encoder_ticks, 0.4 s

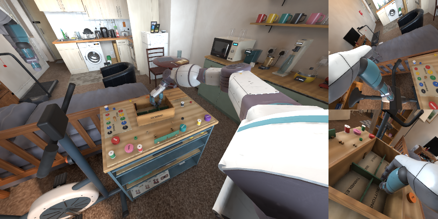R joints 101 68 -93 68 131 -64 -81, 722 -550 61, -1 4 -100, 40 92 3, 0, tips 22 47 152, 29 67 154, 6 66 154. L joints 109 11 -47 83 41 -109 47, 831 -41 491, 0 0 -100, -100 0 0, 119, tips 22 14 152, 30 -130 154, 6 -130 154. Torso joints 469. Camera 180 -62 619, 52 -56 -64, -73 -68 0
3195,2817,990,2822,3542,1324,1130,0,22,47,152,29,67,154,6,66,154,3285,2170,1514,2989,2516,810,2580,119,22,14,152,30,-130,154,6,-130,154,469

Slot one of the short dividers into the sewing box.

3193,2812,973,2815,3555,1335,1117,0,25,73,142,29,48,146,7,57,149,3282,2170,1513,2990,2516,811,2581,119,22,14,152,30,-130,154,6,-130,154,471
